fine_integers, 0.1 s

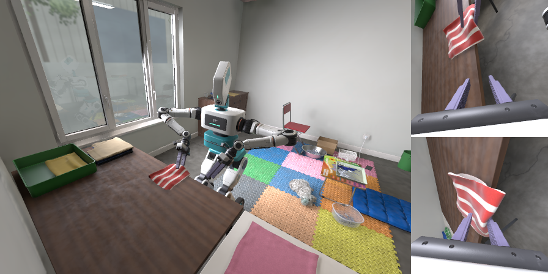R 500 -38 781, 69 38 -62, -67 0 -74, 43. L 462 203 812, 52 -37 -77, -83 0 -56, 55. Base. Camera 1193 696 1478, -73 -55 -41, -61 79 3
50000,-3809,78130,-17417,14618,-3991,4319,46166,20276,81213,-18765,21029,-9958,5549,0,0,0

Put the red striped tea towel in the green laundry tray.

49666,-3831,78422,-17405,14647,-4008,3768,46166,20276,81217,-18764,21028,-9959,5549,0,-3,0
